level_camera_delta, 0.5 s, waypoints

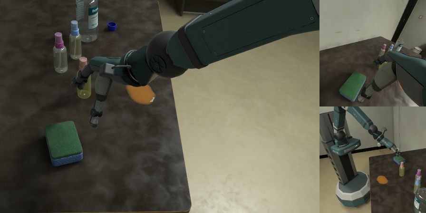R -90 500 525, -42 89 -19, -42 0 91, 96, tips 15 -12 123, 21 106 124, 4 106 125. Camera 621, 9 68 72, 99 -12 0

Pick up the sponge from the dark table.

R494513490496501499500i500500500
